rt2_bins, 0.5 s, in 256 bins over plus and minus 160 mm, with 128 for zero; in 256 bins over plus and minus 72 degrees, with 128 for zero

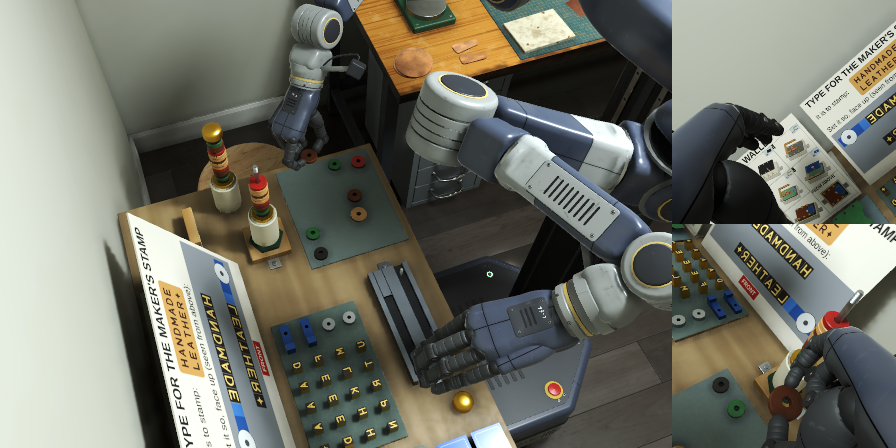R 440 -199 1003, -14 23 -96, 86 51 0, 15, tips 17 26 107, 18 67 108, 6 44 65, -10 43 57, -22 41 52. L 421 319 1261, 25 -4 -97, -95 16 -26, 96, tips 15 12 123, 21 -106 124, 4 -106 125, -13 -107 122, -28 -104 102. Base. Camera 669 549 2022, -19 -50 -85, -94 35 0

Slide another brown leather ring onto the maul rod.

0 188 148 186 128 129 133 255 128 128 128 128 128 128 128 128 128 128 128 128 128 128 128 128 128 128 128 128 128 0 128 128 128 128 128 128 128 128 128 128 128 128 128 128 128 128 128 128
